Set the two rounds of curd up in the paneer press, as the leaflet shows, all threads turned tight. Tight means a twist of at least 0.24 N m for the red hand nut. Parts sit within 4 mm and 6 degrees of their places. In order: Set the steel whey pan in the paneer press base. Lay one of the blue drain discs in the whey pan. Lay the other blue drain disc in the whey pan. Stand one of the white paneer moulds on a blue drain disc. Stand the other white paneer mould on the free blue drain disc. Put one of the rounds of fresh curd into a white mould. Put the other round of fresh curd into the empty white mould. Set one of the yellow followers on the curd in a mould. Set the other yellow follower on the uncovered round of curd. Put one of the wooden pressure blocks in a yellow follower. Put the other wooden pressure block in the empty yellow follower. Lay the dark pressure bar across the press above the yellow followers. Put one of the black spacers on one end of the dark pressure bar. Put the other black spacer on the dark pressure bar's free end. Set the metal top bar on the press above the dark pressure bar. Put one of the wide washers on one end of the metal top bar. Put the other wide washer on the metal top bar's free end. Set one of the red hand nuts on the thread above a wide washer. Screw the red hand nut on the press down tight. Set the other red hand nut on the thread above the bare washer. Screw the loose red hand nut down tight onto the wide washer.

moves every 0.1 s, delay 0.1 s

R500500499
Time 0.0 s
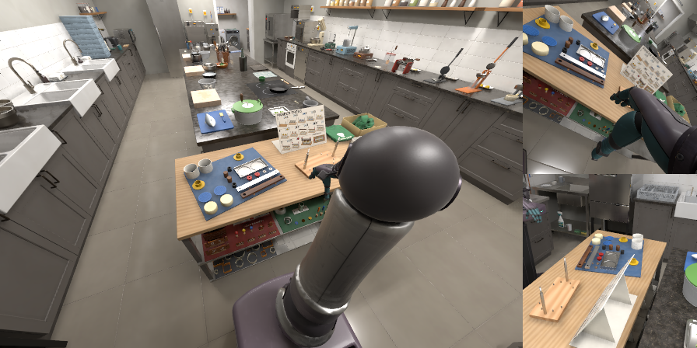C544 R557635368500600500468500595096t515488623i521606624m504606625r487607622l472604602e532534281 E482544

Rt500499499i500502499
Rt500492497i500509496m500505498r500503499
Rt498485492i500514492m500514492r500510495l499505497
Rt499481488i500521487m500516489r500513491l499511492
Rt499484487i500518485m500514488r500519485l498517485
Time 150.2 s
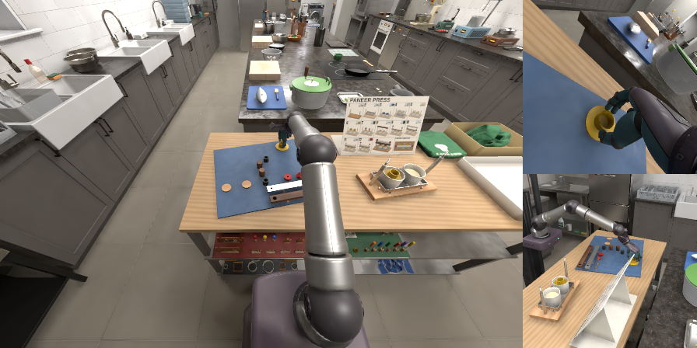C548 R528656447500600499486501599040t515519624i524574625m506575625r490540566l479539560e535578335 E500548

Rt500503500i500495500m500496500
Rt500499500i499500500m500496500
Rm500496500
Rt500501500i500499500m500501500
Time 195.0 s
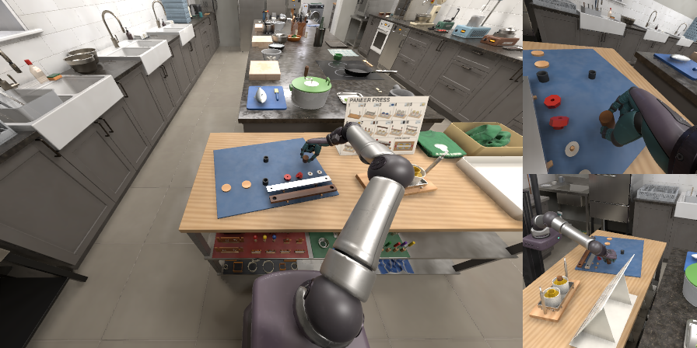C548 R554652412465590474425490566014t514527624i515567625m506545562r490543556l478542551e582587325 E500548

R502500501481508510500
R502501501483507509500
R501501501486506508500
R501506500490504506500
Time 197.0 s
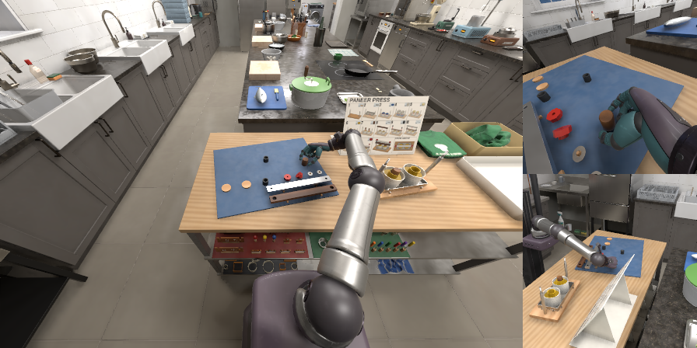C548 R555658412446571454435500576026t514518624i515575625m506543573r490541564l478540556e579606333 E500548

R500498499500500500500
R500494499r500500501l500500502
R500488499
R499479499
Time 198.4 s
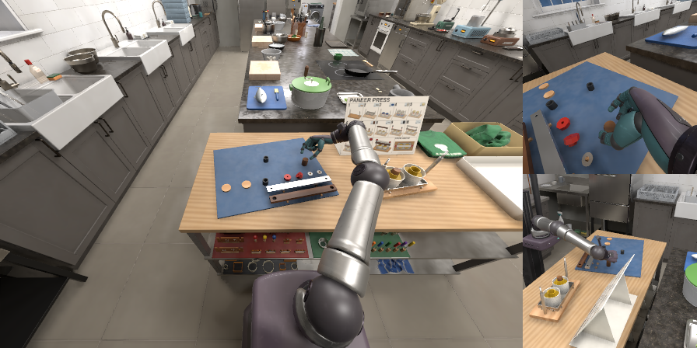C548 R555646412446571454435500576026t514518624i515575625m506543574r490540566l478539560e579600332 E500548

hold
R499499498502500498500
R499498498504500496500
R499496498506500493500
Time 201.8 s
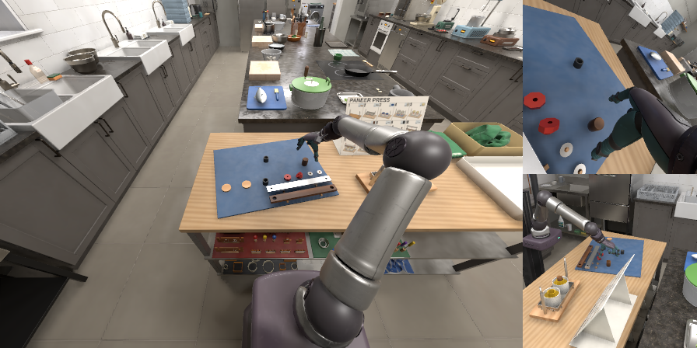C548 R554644412500600500438500578096t515488623i523602626m507606625r490540566l478539560e572558310 E500548

R499503500501509500500t500514500i500491499m500488500
R499504499501513500500t500512500i500491499m500488500
R500505499501516500500t500514500i500488500m500488500
R500506499500517500500t500514500i500487500m500488500
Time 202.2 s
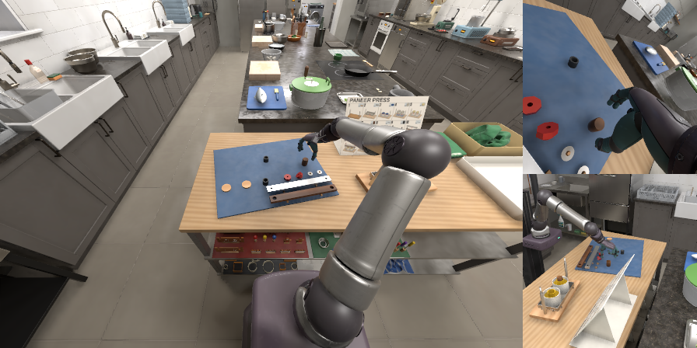C548 R554645412500600500446500584066t515506624i523587625m506587625r490540566l478539560e571557310 E500548

R500505499500515500500t500502500i500499500m500499500
R500504499500511500500t500505500i500498500m500498500r500500499l500500499
Rt500502500i500496500m500495500r500500501l500499500
Rt500504500i500495500m500495500r500500501
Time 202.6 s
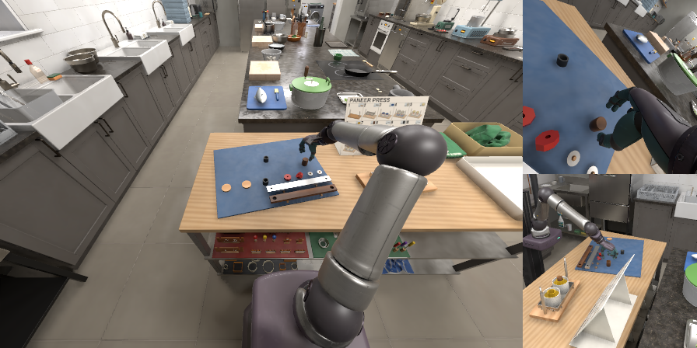C548 R554647412500600500460500591050t515515624i524580625m506581625r490540565l478539559e566554309 E500548

Rt500499500i500499500m500499500
Rt500505500i500498500m500499500r500500499l501500499
Rt500502500m500498500r500499500l501500500
Rt500504500i500497500m500497500r500500499
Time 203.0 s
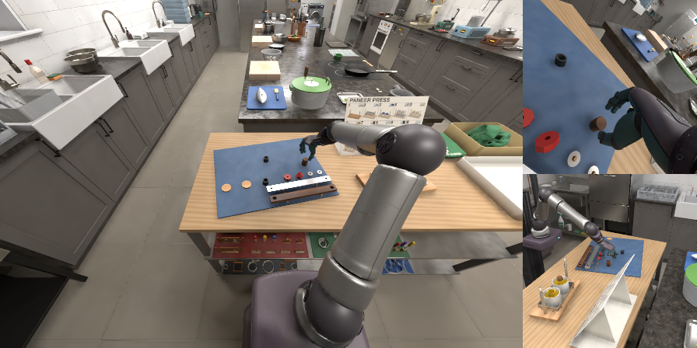C548 R554647412500600500461500592043t515518624i523576625m506577625r490540566l479539559e566554309 E500548

R500500499t499500500i500499500m500499500r500500501
R500503499
R500507499t500499500i500501500
R500514499
R500519499t500505500i500495500m500495500
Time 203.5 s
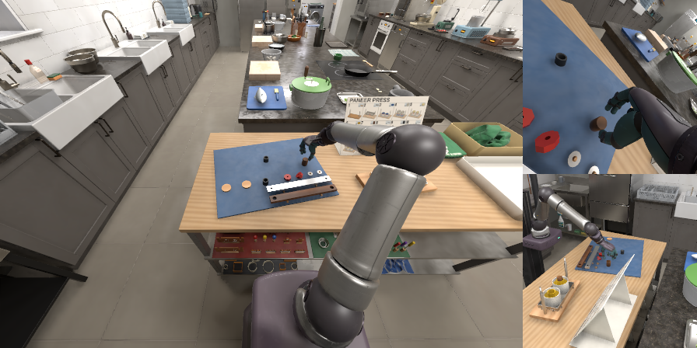C548 R554647412500600500461500592040t515519624i523574625m506575625r490540567l479539560e566554310 E500548

R500519499t500505500i500495500r500500499
R500515499t500505500i500495500m500495500
R500509499t500504500i500495500m500495500
R500504499500501500500t500504500i500495500m500495500
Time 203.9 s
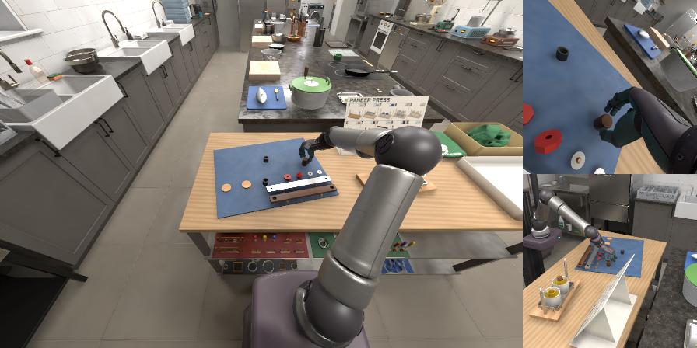C548 R554653412500600500461500592032t515523624i523570625m506571625r490540566l479539560e567557312 E500548

Rt500504500i500495500m500495500
Rt500501500i500499500m500499500
Rt501509498i500497499m500497499r500500499l500501499
Rt501517495i499493498m500493497r500500497l500500498
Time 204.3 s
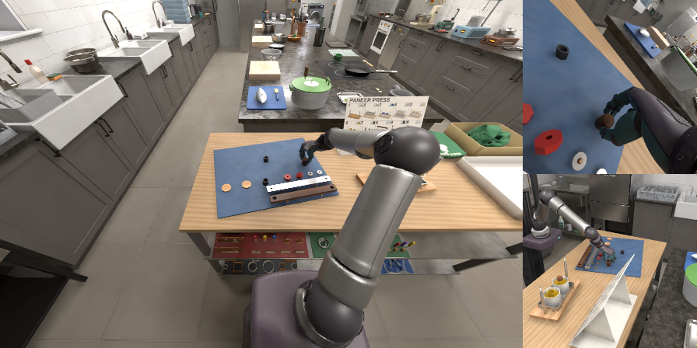C548 R554654412500600500462500592025t515525625i524565626m506566626r490540566l479539560e567557312 E500548

Rt502522493i499490497m499491496l501500497
Rt502520494m499490496r500500497l501500497
R500498499t502521494i498489497m499489496r500500497
R501493499m500489496r500500497l500500498
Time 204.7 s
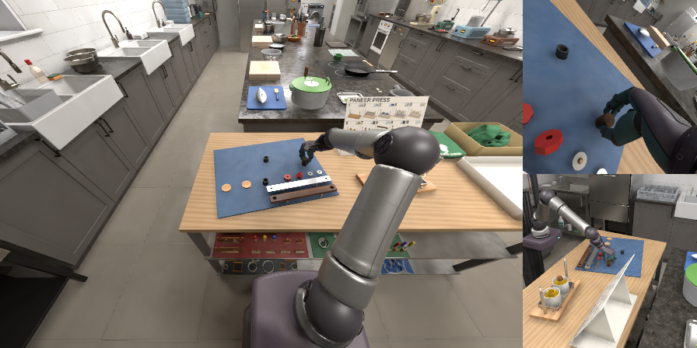C548 R554655412500600500462500592022t515528624i524565625m506566625r490540563l479539557e567557312 E500548

R503486499t501520494r500500497l500500498
R513476496500503500500
R526469493500506500500r500501497l500501498
R543468488500510500500
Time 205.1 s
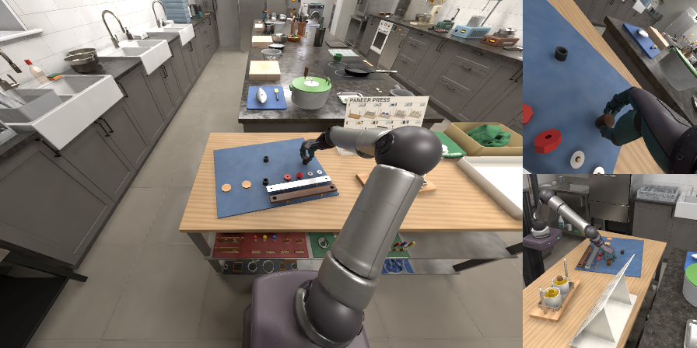C548 R555651412500600500462500593022t515528624i524565625m506566625r490540559l479539554e567556311 E500548

R556472485500513500500
R564478482500515500500r499501499l500501499
R568481482500516500500
R568483481500517500500
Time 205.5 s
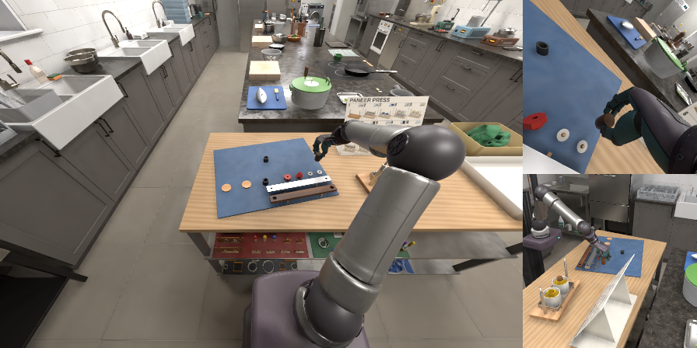C548 R568643409500600500472500596022t515528624i524565625m506566625r490541557l479540552e568551304 E500548

R569483481500518500500r500501499l500501499
R569483481500519500500
R569483481500519500500
R569483482500519499500
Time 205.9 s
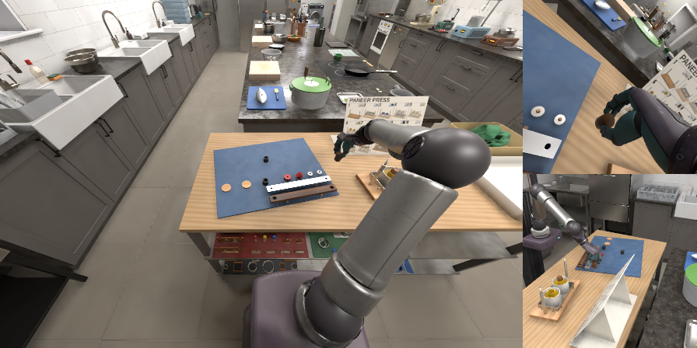C548 R590638403500600500490500600022t515528624i524565625m506566625r490542556l478542551e571549299 E500548

R570483481500519499500
R569483482500520499500
R569483481500520500500
R569483481500519500500
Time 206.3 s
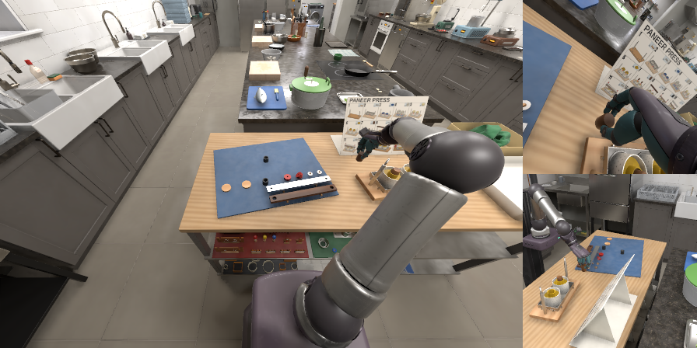C548 R612633398500600500512500599022t515528624i524565625m506566625r490542556l478542551e573549297 E500548

R569483481500519500500
R569484481500518500500
R569484481500518499500
R569485481500518499500
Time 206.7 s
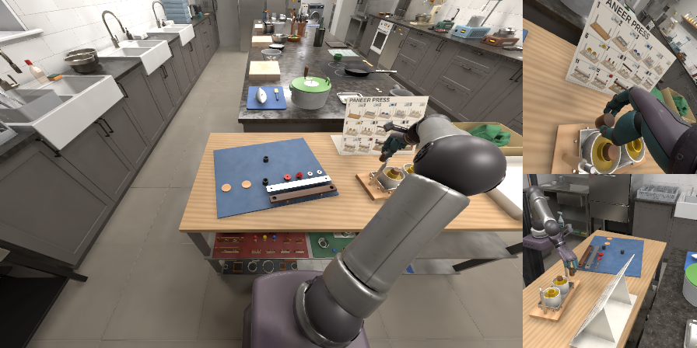C548 R637627392500600500535500594022t515528624i524565625m506566625r490542556l478542551e577552298 E500548

R568488481500517499500
R564495483500516500500
R557503484500515500500
R541510488500511500500
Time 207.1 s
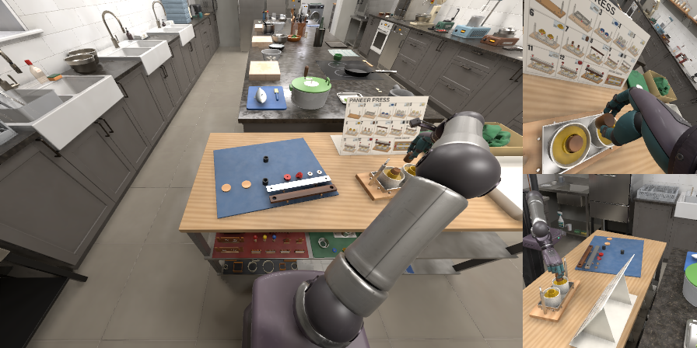C548 R659623386500600500552500586022t515528624i524565625m506566625r490542556l478542551e584559301 E500548

R524513492
R511511496500503499500
hold
hold
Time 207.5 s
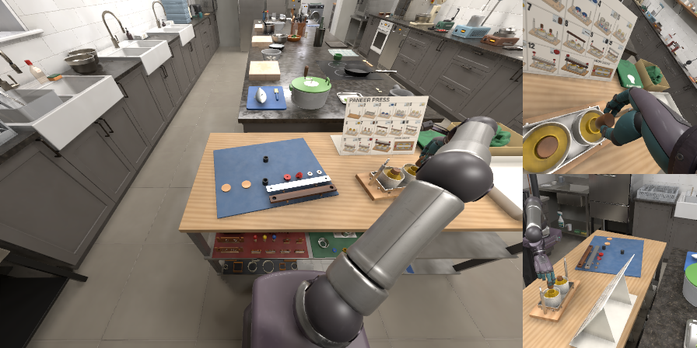C548 R669627383499600500560501580022t515528624i524565625m506566625r490542556l478542551e588564303 E500548

hold
hold
R498504498501500499500
R497510498502500499500
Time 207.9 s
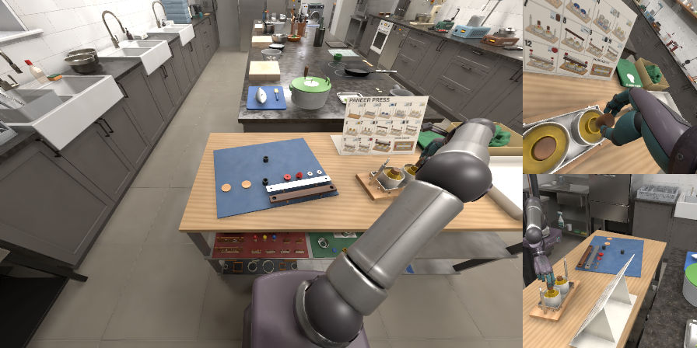C548 R670628383500600500560500580022t515528624i524565625m506566625r490542556l478542551e589565303 E500548

R496518498
R497523498
R498524499501500500500
R499521499
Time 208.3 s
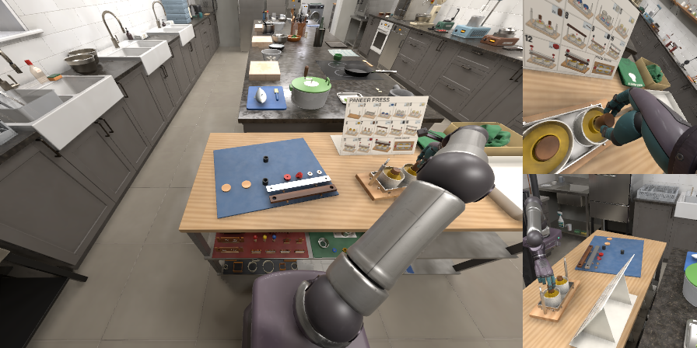C548 R669634383501600501560498580022t515528624i524565625m506566625r490542556l478542551e589564302 E500548

R499513499
Rt500515495i499491497m500492497r500501500
Rt500505499i500497499m500497499
R499500499500501500500t500499500i500501500m500501500r500499500
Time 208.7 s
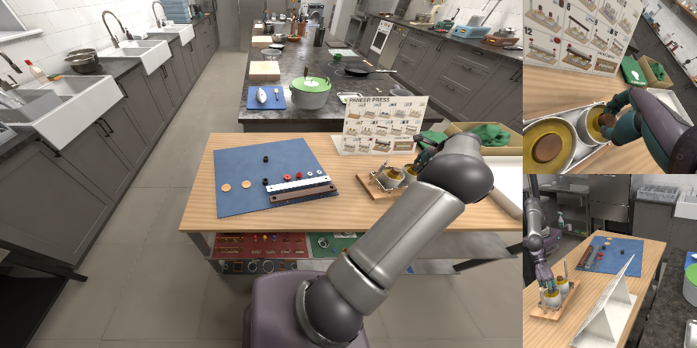C548 R669638383501600502560498580022t515527624i524564625m506566625r490543556l478542551e589565302 E500548

Rt500497500i500504500m500503500r500499500
R499499499500500500500t500496500i499505500m500505500
Rt500492500i499509500m500509500r500500503l500498504
Rt500494500i500507500m500506500r500499504l500499503
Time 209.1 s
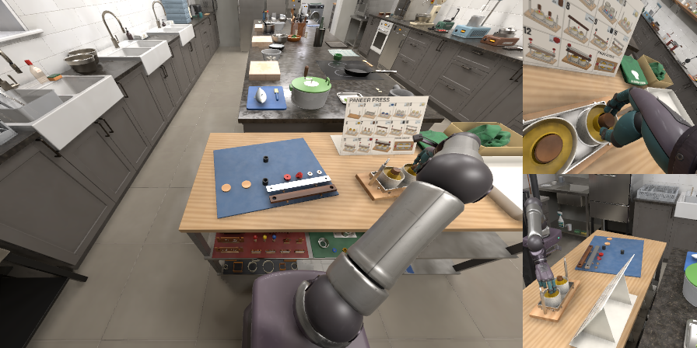C548 R669638383501600502561498579029t515524624i524568625m506569625r490542556l478542551e589565303 E500548

Rt500497500i500504500r500499507l501498505
Rl500500503
Rr500500504l500500503
Rl500500502
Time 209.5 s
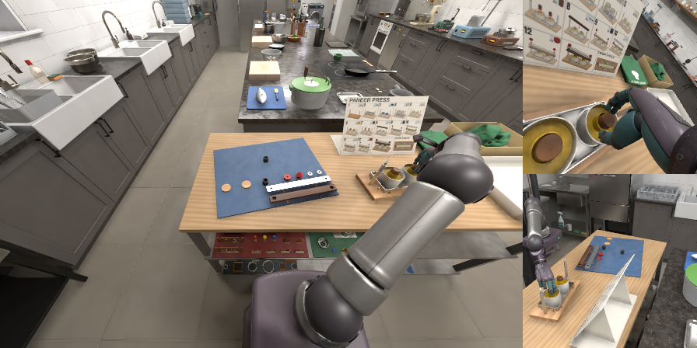C548 R669638383501600502560498580041t515519624i523575625m506575625r490541563l478540557e590565303 E500548

Rr500500502
Rl501500501
Rl501500501
R498498499
Rl500499501
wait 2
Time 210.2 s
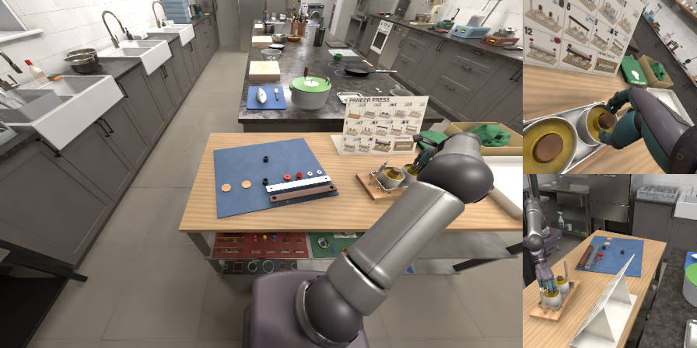C548 R669638383501600502560498580041t515519624i523575625m506575625r490541566l479539559e589565303 E500548

hold
R499493499
R499484499
R499468499
R499453499
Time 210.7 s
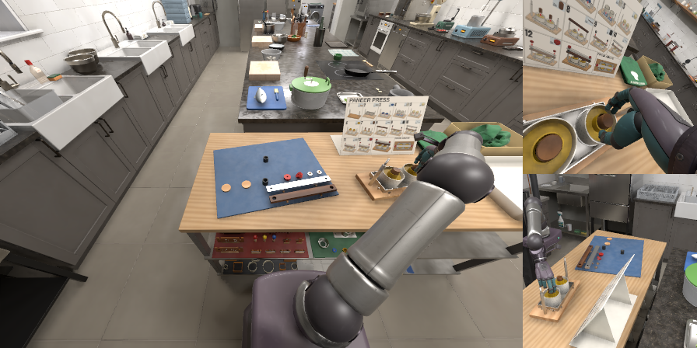C548 R669637383500600502560498580041t515519624i523575625m506575625r490541566l479539560e589565302 E500548

R499439499
R498431499
R497427499
R494427498t500499500
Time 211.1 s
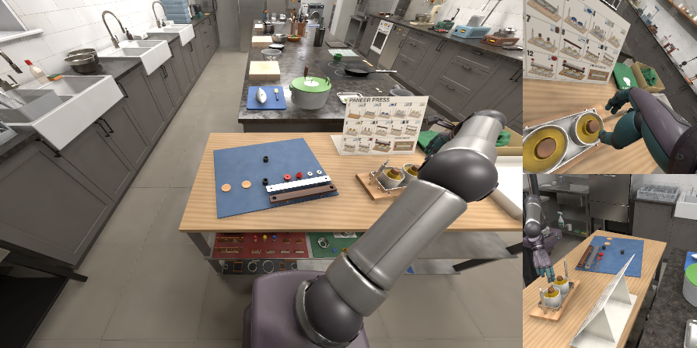C548 R669617383501600502560498580041t515519624i523575625m506575625r490541566l479539560e587562301 E500548

R482438495500496500500
R467452493500492500500
R449473490500488500500
R437492489500486500500
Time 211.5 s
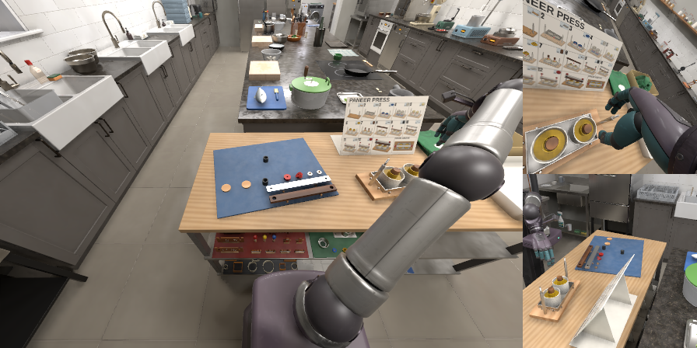C548 R663599382501600502557498582041t515518624i523575625m506575625r490541566l479539560e584558300 E500548

R431509488499486500500
R430519487499486500500
R430526487499486500500
R431528487500486500500
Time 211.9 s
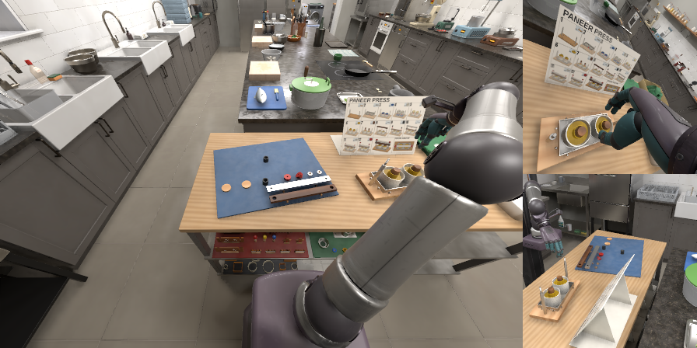C548 R642601379501600502543498590042t515518624i523575625m506575625r490541566l479539560e572545290 E500548

R432530487500486500500
R432530487500486500500
R432530487499486500500
R432530487499486501500
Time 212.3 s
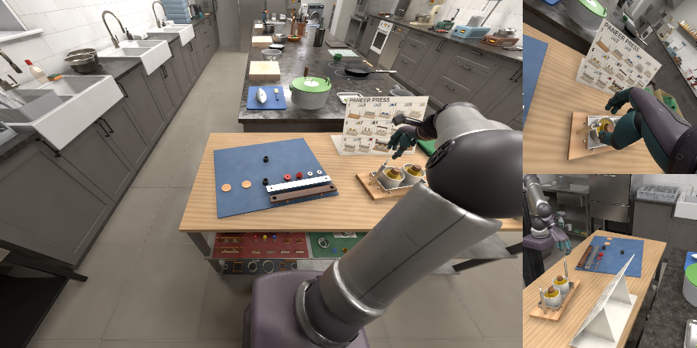C548 R624609376501600502531498595042t515518624i523575625m506575625r490541566l479539560e563538281 E500548

R432530487499486501500
R433530487499485501500
R433530488500485500500
R433530488500486500500
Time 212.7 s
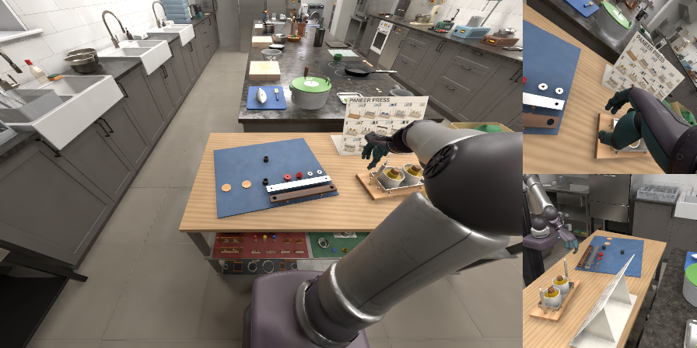C548 R600620371500600501513499599042t515518624i523575625m506575625r490541566l479539560e556535275 E500548

R433530488500486500500
R433530487499487500500
R433530487499487500500
R433530487500488500500
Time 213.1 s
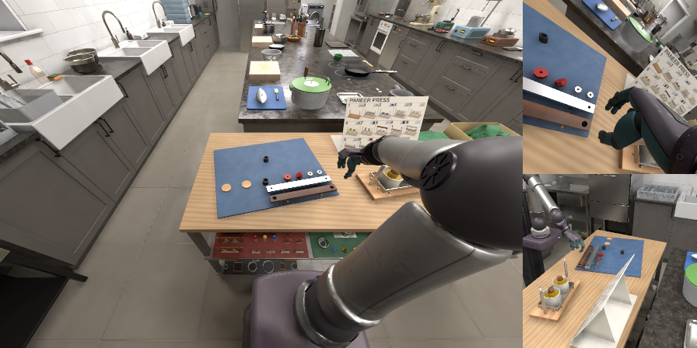C548 R578630368501600501498500600042t515518624i523575625m506575625r490541566l479539560e551533271 E500548

R433531487500488500500
R435532488500488500500
R441535489499489501500
R449536490500491501500
